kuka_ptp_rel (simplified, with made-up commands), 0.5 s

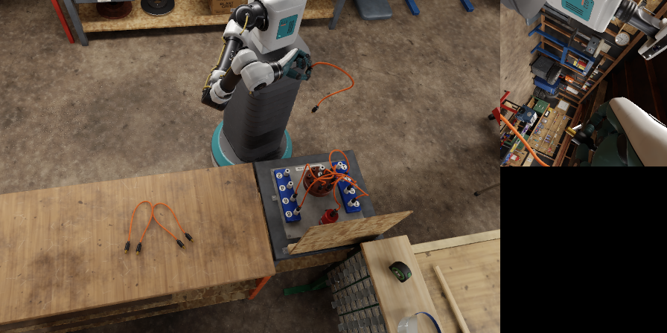R joints 59 43 110 132 -84 -97, 420 -144 1446, 55 81 -19, -82 57 6, 2, tips 18 36 105, 18 61 107, 7 45 62, -10 43 56, -22 42 51. Torso joints 436. Base. Camera 1023 -812 2387, -35 29 -89, 47 88 10

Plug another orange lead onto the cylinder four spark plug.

PTP_REL {A1 0.18, A2 0.61, A3 0.57, A4 0.47, A5 0.53, A6 -0.29}
GRIP(0.0)
SET_torso({t1 -46.2})
